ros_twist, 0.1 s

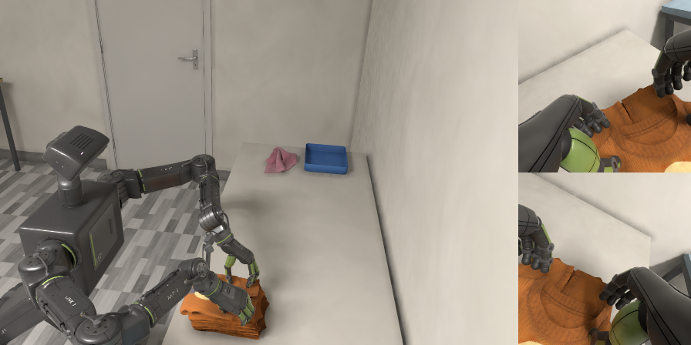R 521 -92 864, -1 24 -97, 100 1 -1, 42, tips 15 18 124, 21 75 125, 4 76 125, -12 76 121, -28 78 109. L 515 30 865, -1 -24 -97, -100 -1 1, 42, tips 15 -19 125, 21 -75 126, 4 -75 125, -13 -75 121, -28 -78 109. Base. Camera 671 -1021 1827, -9 88 -47, 99 12 4

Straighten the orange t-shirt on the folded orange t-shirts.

right_twist: {linear: {x: 0.000, y: 0.000, z: 0.000}, angular: {x: 0.00, y: 0.00, z: 0.00}}
right_gripper: {position: 0.042}
right_thumb: {thumb_x: 0.000, thumb_y: 0.000, thumb_z: 0.000}
right_index: {index_x: 0.000, index_y: 0.000, index_z: 0.000}
right_middle: {middle_x: 0.000, middle_y: 0.000, middle_z: 0.000}
right_ring: {ring_x: 0.000, ring_y: 0.000, ring_z: 0.000}
right_little: {little_x: 0.000, little_y: 0.000, little_z: 0.000}
left_twist: {linear: {x: -0.001, y: -0.001, z: -0.007}, angular: {x: 0.00, y: 0.00, z: 0.00}}
left_gripper: {position: 0.042}
left_thumb: {thumb_x: 0.007, thumb_y: 0.013, thumb_z: -0.010}
left_index: {index_x: 0.000, index_y: 0.000, index_z: 0.000}
left_middle: {middle_x: 0.000, middle_y: 0.000, middle_z: 0.000}
left_ring: {ring_x: 0.000, ring_y: 0.000, ring_z: 0.000}
left_little: {little_x: 0.000, little_y: 0.000, little_z: 0.000}
cmd_vel: {linear: {x: 0.000, y: 0.000}, angular: {z: 0.00}}
